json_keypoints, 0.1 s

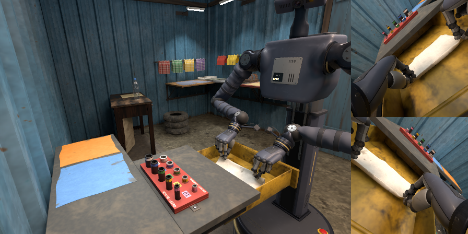R 380 -104 742, 26 1 -97, 96 15 26, 0, tips 15 30 124, 24 43 123, 7 43 124, -10 43 56, -22 42 51. L 368 82 739, 22 -6 -97, -96 16 -23, 0, tips 12 -44 124, 25 -49 125, 6 -57 125, -10 -43 56, -22 -42 51. Base. Camera 974 495 1207, -47 -83 -29, -86 50 -5
{"right": {"points": [349.2, -105.1, 857.5, 370.5, -105.3, 738.9, 389.6, -102.3, 744.1], "thumb": [15.3, 29.6, 123.9], "index": [23.5, 43.1, 123.1], "middle": [6.6, 42.9, 123.7], "ring": [-10.0, 43.4, 55.6], "little": [-21.9, 42.1, 50.7]}, "left": {"points": [341.2, 88.7, 855.6, 358.5, 83.4, 736.5, 377.7, 80.1, 741.2], "thumb": [12.1, -43.8, 124.0], "index": [25.3, -48.8, 125.1], "middle": [6.1, -57.0, 124.8], "ring": [-10.0, -43.2, 56.0], "little": [-21.7, -41.5, 50.9]}, "base": [0.0, 0.0, 0.000]}

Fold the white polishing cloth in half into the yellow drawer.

{"right": {"points": [338.8, -105.1, 850.0, 361.5, -105.4, 731.8, 380.6, -102.4, 737.1], "thumb": [16.8, 49.6, 117.6], "index": [20.4, 37.0, 120.3], "middle": [4.6, 36.6, 119.8], "ring": [-9.7, 42.9, 55.8], "little": [-21.3, 41.3, 51.4]}, "left": {"points": [330.8, 88.6, 848.2, 349.6, 83.3, 729.4, 368.7, 80.0, 734.2], "thumb": [16.9, -65.5, 114.5], "index": [20.3, -37.5, 119.9], "middle": [5.3, -48.1, 120.0], "ring": [-10.1, -43.5, 55.9], "little": [-21.3, -41.3, 51.2]}, "base": [-0.3, 0.0, 0.000]}
